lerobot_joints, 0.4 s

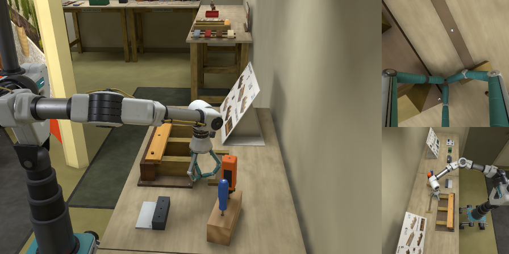R joints 102 18 -123 58 -66 70 -85, 675 -83 -3, 0 0 -100, 47 -88 0, 8, tips 0 -9 167, 8 5 167, -10 6 167. Torso joints 330. Base. Camera 699 -1232 815, -5 89 -45, 100 4 -2
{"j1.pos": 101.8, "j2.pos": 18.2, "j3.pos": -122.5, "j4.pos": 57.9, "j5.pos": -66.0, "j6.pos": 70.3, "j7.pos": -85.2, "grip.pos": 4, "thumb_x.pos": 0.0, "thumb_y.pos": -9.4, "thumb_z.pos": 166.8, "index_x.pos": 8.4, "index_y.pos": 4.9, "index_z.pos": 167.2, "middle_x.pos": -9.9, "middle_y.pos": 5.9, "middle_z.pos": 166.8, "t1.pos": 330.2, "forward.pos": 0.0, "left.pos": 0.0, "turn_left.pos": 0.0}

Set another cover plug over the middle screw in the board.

{"j1.pos": 110.1, "j2.pos": 18.1, "j3.pos": -120.5, "j4.pos": 58.7, "j5.pos": -62.8, "j6.pos": 78.6, "j7.pos": -84.9, "grip.pos": 0, "thumb_x.pos": 0.0, "thumb_y.pos": -7.4, "thumb_z.pos": 166.2, "index_x.pos": 6.4, "index_y.pos": 3.9, "index_z.pos": 165.2, "middle_x.pos": -7.4, "middle_y.pos": 4.0, "middle_z.pos": 165.5, "t1.pos": 329.3, "forward.pos": 0.1, "left.pos": 0.0, "turn_left.pos": 0.0}
